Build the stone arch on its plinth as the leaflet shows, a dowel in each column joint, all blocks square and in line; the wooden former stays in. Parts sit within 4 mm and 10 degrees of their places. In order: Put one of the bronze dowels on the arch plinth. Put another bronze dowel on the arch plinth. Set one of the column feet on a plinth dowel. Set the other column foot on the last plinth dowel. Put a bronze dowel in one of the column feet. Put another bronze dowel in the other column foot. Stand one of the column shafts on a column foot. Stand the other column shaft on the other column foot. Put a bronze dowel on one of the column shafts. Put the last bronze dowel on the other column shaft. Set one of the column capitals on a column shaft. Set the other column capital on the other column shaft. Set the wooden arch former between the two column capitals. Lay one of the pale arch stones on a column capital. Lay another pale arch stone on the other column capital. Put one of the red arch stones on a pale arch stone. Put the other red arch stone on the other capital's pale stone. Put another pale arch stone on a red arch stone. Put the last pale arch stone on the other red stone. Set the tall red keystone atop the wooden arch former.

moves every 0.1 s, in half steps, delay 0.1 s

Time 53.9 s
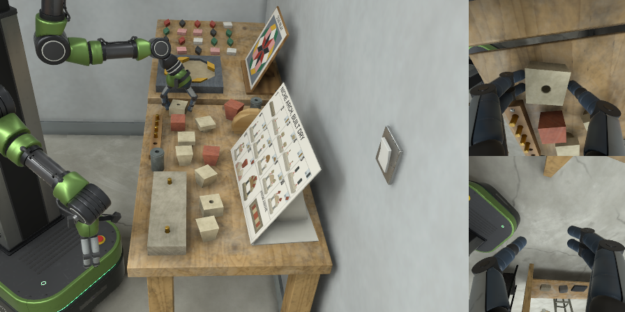C538 R416760468494599491538494408065t500458645i512540646m488540646e359667497 L462746633500600500599500485062t500540646i512461647m488461647e366677604

Lt500495500i500505500m500505500
Lt500495500i500500499m500500499
Lt500499500i500501500m500501500
Lt500494498i500505499m500505499
Lt500488498i500511499m500511499
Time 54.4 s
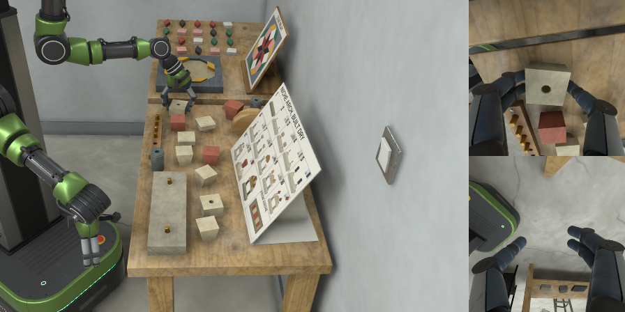C538 R416760468494599491538494408065t500458645i512540646m488540646e359667497 L462747633500600500599500485053t500535645i512464647m488464646e366677604

L497498500t500484496i500514498m500514498
hold
Li500514498m500513498
Lt500485497
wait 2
L498480501
L499458498498502501500
L504426482487504510500
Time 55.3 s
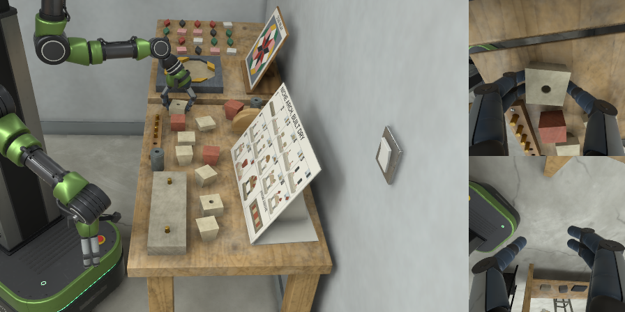C538 R416760468494599491538494408065t500458645i512540646m488540646e359667497 L462745633500600500599500485053t500534645i512465647m488465646e365677604

L508406458476508519500
L511400420469522525500
L513410383469536525500
L509428353473550521500
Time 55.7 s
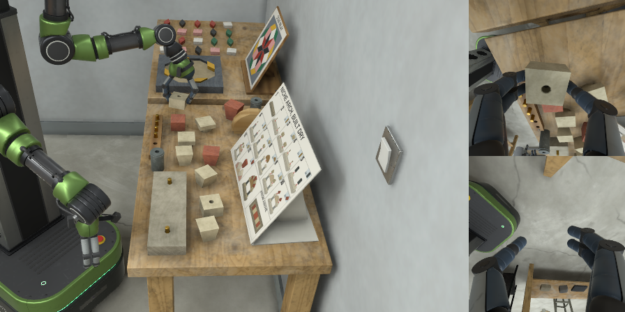C538 R416760468494599491538494408065t500458645i512540646m488540646e359667497 L464731624489599487597507476053t500534645i512465647m488465646e371678607

L507446334480560513500
L505462325485564507500
L501472321488568501500
L502478318489568496500
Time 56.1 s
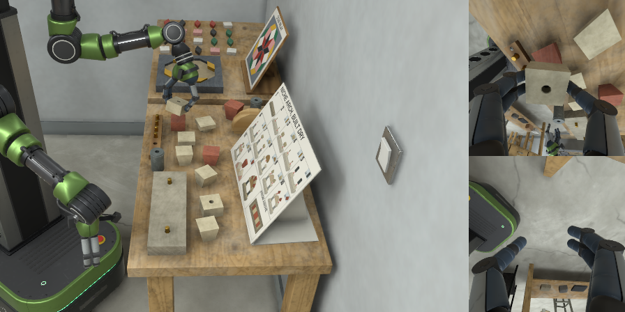C538 R416760468494599491538494408065t500458645i512540646m488540646e359667497 L465725598479597485584509446053t500534645i512465647m488465646e376678611

L499482318491568492500
L499486318491566489500
L498488316494566487500
L498490316496564482500
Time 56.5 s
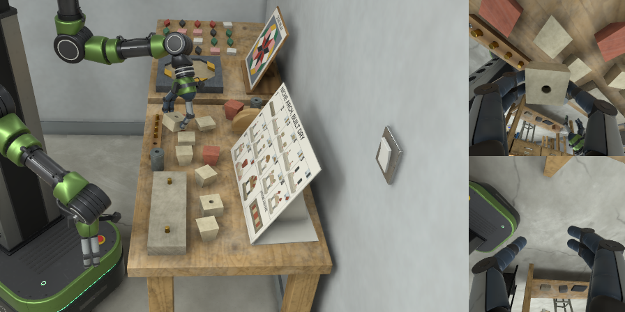C538 R416760468494599491538494408065t500458645i512540646m488540646e359667497 L465723571479597489560504420053t500534645i512465647m488465646e383679612

L497492314497564480500
L494498314499562476500
L493504317500562474500
L491518334503558472500
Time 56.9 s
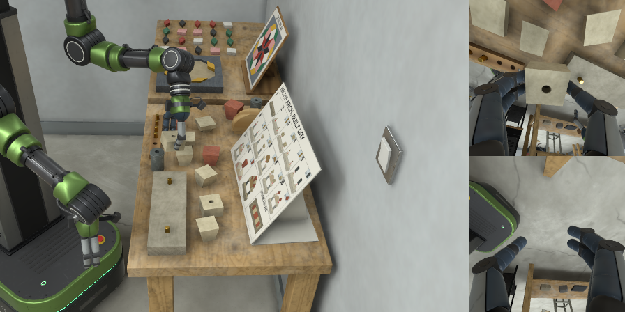C538 R416760468494599491538494408065t500458645i512540646m488540646e359667497 L465723544487599496531500405053t500534645i512465647m488465646e393678606

L491532357506552472500
L493542401504536479500
L494548444502522486500
L497536477
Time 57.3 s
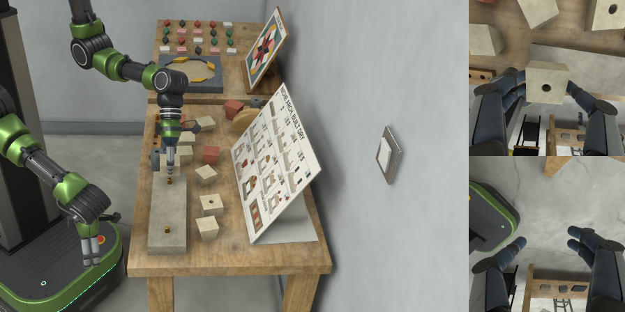C538 R416760468494599491538494408065t500458645i512540646m488540646e359667498 L465728526499600500509501400053t500534645i512465647m488465646e398677599

hold
L499506498
hold
hold
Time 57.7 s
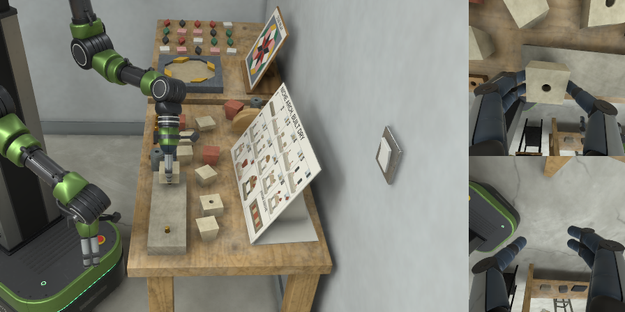C538 R416760468494599491538494408065t500458645i512540646m488540646e359667498 L465731525500600500507500400053t500534645i512465647m488465646e398677599

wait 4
L498498501501500502500
L497500500
L499504498504500502500
L499508498
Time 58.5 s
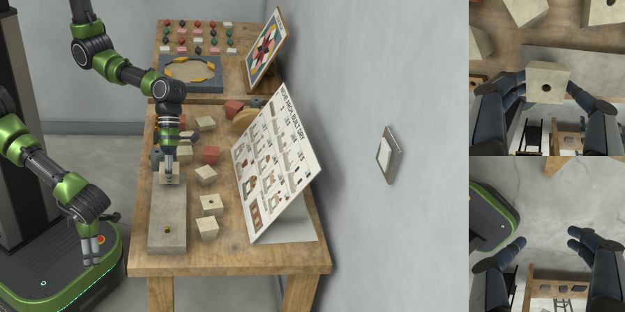C538 R416760468494599491538494408065t500458645i512540646m488540646e359667497 L465732524499600501507501400053t500534645i512465647m488465646e399677599

L500510500
L498510501
L498510501
L498510501
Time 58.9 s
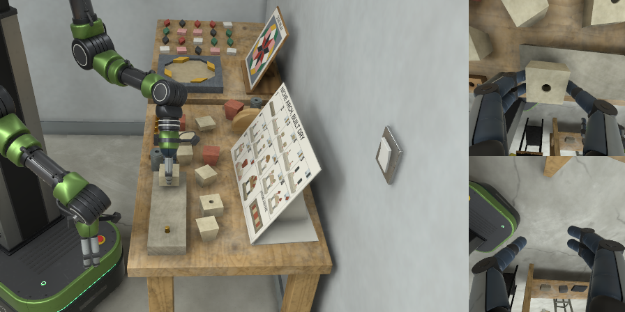C538 R416760468494599491538494408065t500458645i512540646m488540646e359667497 L465734524499600502507502400053t500534645i512465647m488465646e399677598

L498510501
L498510501
L498510501
L498512501
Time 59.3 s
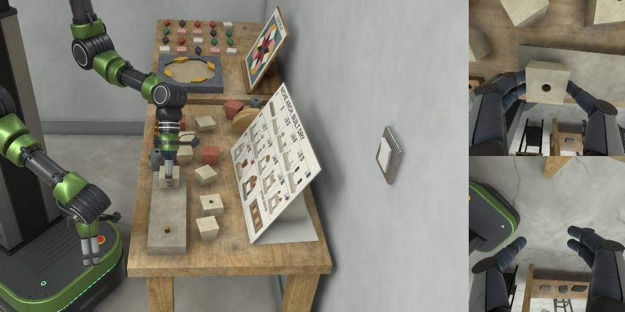C538 R416760468494599491538494408065t500458645i512540646m488540646e359667497 L465736524499600502507502400053t500534645i512465647m488465646e399677598

L498510501
hold
hold
hold
Lt500489498i500510498m500510498
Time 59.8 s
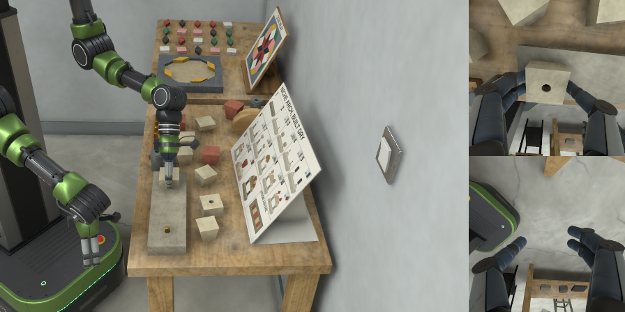C538 R416760468494599491538494408065t500458645i512540646m488540646e359667497 L465737524499600502507502400053t500534645i512465647m488465646e399677598

Lt500496500i500504500m500503500
Lt500501500i500499500m500499500
Lt500502500i500498500m500498500
L498502501t500503500i500497500m500497500
Lt500504500i500496500m500496500
Lt500508500i500494500m500494500
Li500496500m500496500
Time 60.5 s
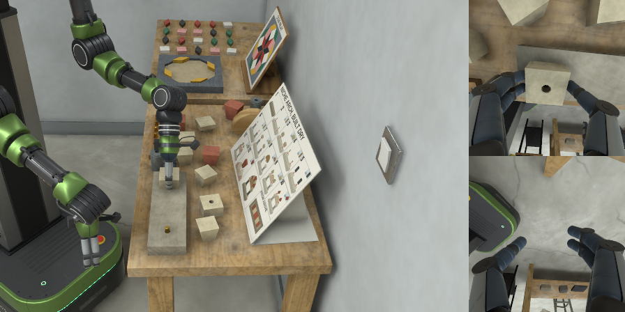C538 R416760468494599491538494408065t500458645i512540646m488540646e359667497 L465738524499600502507502400061t500539645i512461647m488460647e399677598

Lt500504500
hold
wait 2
L498480501
L503460498500498500500t500502500i500498500m500498500
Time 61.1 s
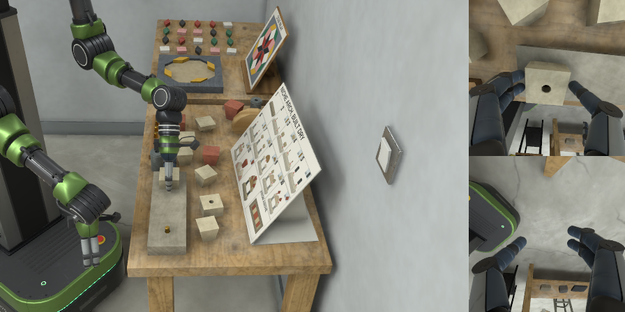C538 R416760468494599491538494408065t500458645i512540646m488540646e359667497 L465737524499600502507502400069t500544645i512458647m488458647e399677598

L523440487504498502500
L551436470508496504500
L592452448507488502500
L624480428503480500500
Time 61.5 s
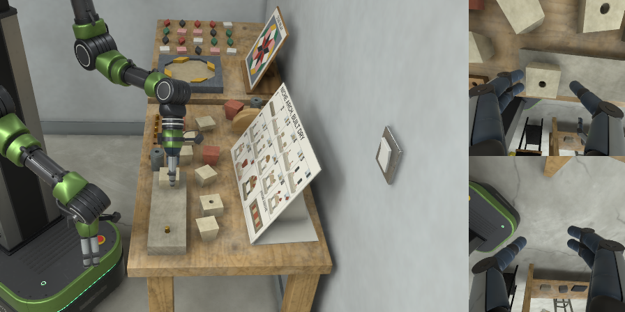C538 R416760468494599491538494408065t500458645i512540646m488540646e359667497 L469730522498600504509504400072t500545645i512456647m488456647e402676596

L641504420496474498500
L639520421492472493500
L607530439492478493500
R497498502 L570534460492484493500
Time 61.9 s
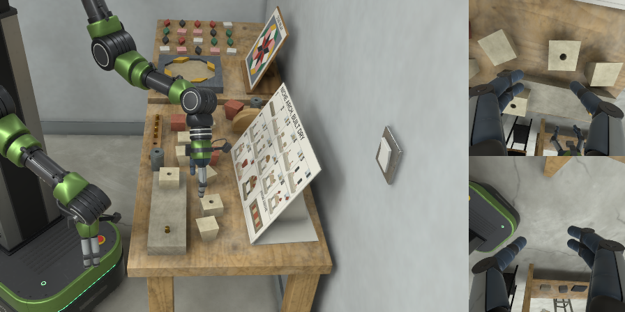C538 R416760468494599491538494408065t500458645i512540646m488540646e359667498 L492731509498600502523503403073t500546645i512456647m488456647e422665580

L535528480
hold
hold
hold
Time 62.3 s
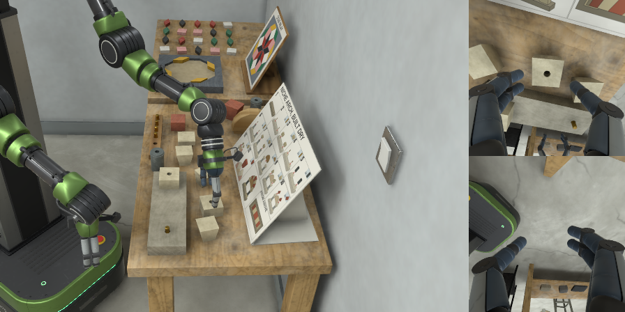C538 R416760468494599491538494408065t500458645i512540646m488540646e359667498 L496734506500600500526500404073t500546645i512456647m488456647e426661577

hold
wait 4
L500516503t500498500i500501500m500501500
L501536504t500493500i500505500m500505500
L501550504t500498500i500501500m500501500
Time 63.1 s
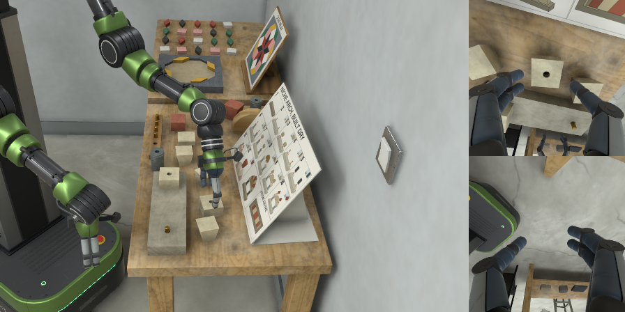C538 R416760468494599491538494408065t500458645i512540646m488540646e359667498 L497735506500600500526500404072t500545645i512456647m488456647e426662577

L501552504t500492500i500506500m500507500
L500548503t500501500i500501500m500501500
L497540502t500501500
L498526501
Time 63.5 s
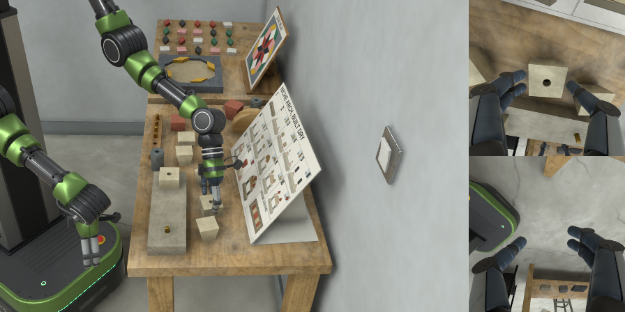C538 R416760468494599491538494408065t500458645i512540646m488540646e359667498 L497744506500600500526500404062t500540645i512460647m488461647e429659575

Lt500501500
hold
Lt500496500i500504500m500504500
Lt500495500i500505500m500505500
